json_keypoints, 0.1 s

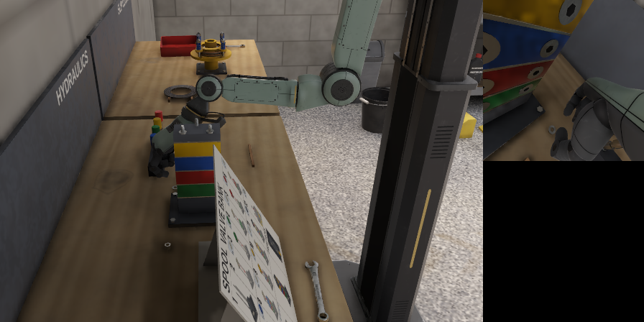R 568 14 44, 0 0 -100, 94 35 0, 14, tips 22 33 129, 23 80 131, 8 52 89, -13 48 79. Base. Camera 475 1136 733, -7 -86 -50, -100 8 1
{"arm": {"points": [568.1, 14.2, 164.0, 551.8, 7.8, 44.0, 584.0, 19.8, 43.9], "thumb": [22.2, 32.6, 128.7], "index": [23.1, 80.1, 130.6], "middle": [8.2, 52.1, 89.2], "ring": [-13.5, 48.5, 79.2]}, "base": [0.0, 0.0, 0.000]}

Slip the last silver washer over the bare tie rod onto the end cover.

{"arm": {"points": [568.6, 15.6, 155.9, 552.3, 9.2, 36.0, 584.5, 21.1, 35.9], "thumb": [22.2, 32.7, 128.6], "index": [23.1, 80.2, 130.6], "middle": [8.3, 52.5, 88.6], "ring": [-13.5, 48.5, 79.3]}, "base": [-0.1, 0.0, 0.000]}
